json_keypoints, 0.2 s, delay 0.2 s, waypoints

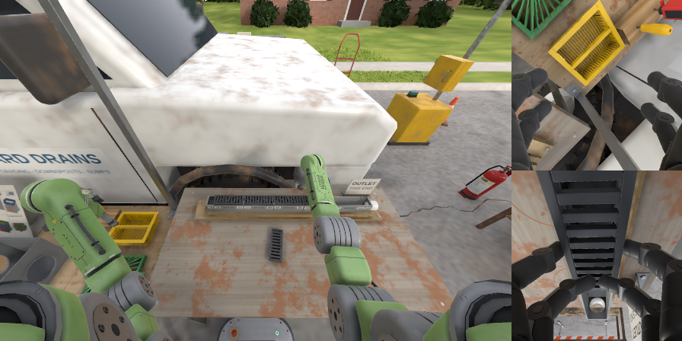R 615 -325 950, -1 -39 -92, 100 0 -1, 50, tips 18 -36 147, 18 30 147, -18 9 141, -18 -9 141. L 439 569 1093, 31 32 -89, 57 68 45, 96, tips 18 57 147, 18 -55 147, -18 -56 147, -18 57 147. Base. Head 0 45. Camera 113 2 1651, 71 0 -71, 0 -100 0
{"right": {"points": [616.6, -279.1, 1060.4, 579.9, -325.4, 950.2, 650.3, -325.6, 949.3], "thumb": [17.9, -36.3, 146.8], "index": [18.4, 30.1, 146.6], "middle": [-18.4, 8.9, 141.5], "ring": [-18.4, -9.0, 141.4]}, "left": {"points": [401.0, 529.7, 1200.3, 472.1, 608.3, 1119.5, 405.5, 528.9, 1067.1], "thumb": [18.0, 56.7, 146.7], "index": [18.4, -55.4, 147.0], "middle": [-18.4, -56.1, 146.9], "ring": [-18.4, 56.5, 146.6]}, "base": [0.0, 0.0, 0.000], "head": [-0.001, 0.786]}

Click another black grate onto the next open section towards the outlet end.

{"right": {"points": [614.8, -303.5, 1042.9, 585.3, -329.5, 926.2, 640.9, -329.5, 925.3], "thumb": [18.7, -22.8, 144.8], "index": [18.4, 12.8, 143.1], "middle": [-18.4, 12.0, 143.1], "ring": [-18.4, -11.7, 143.3]}, "left": {"points": [401.2, 529.7, 1200.4, 472.4, 608.7, 1119.7, 405.2, 528.6, 1066.9], "thumb": [17.9, 56.7, 146.7], "index": [18.4, -55.7, 147.1], "middle": [-18.4, -56.8, 146.7], "ring": [-18.4, 56.4, 146.7]}, "base": [0.0, -0.6, 0.000], "head": [0.001, 0.785]}
